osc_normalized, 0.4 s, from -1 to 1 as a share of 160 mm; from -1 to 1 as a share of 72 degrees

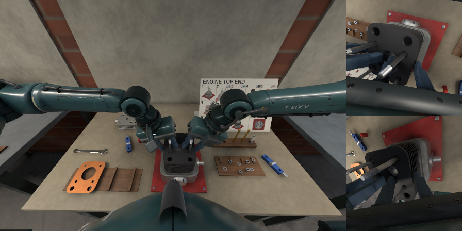R 353 -65 171, 5 41 -91, 0 -91 -41, 41. L 353 17 170, 3 -35 -94, 3 94 -34, 42. Base. Head 0 41. Camera 114 0 526, 75 0 -66, 0 -100 0

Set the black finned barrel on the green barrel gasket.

[-0.008, -0.190, 0.016, 0.001, -0.002, 0.000, 0.25, 0.007, 0.183, 0.018, -0.002, 0.003, 0.000, 0.27, 0.000, 0.000, 0.000, 0.000, 0.000]
